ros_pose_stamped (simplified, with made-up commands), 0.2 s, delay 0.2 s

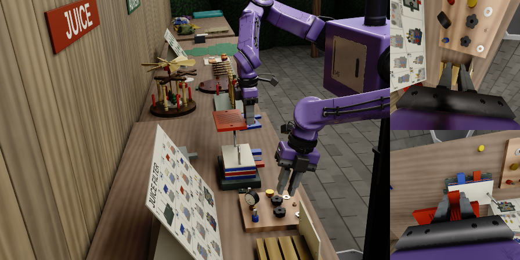R 433 -80 1035, -1 -1 -100, 9 100 -1, 25. L 447 308 992, 27 -4 -96, -95 13 -27, 19. Base. Camera 761 1123 1548, -10 -91 -40, -99 15 -8
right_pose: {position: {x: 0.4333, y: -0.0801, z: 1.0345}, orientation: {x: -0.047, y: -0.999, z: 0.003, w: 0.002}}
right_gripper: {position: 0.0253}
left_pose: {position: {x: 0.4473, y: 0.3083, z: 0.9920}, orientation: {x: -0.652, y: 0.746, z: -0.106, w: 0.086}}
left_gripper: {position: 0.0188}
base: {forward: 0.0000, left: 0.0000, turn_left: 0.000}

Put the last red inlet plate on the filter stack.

right_pose: {position: {x: 0.4297, y: 0.0046, z: 1.0265}, orientation: {x: -0.067, y: -0.998, z: -0.002, w: 0.002}}
right_gripper: {position: 0.0000}
left_pose: {position: {x: 0.4214, y: 0.3872, z: 0.9776}, orientation: {x: -0.657, y: 0.754, z: -0.003, w: -0.001}}
base: {forward: -0.0001, left: 0.0000, turn_left: 0.000}
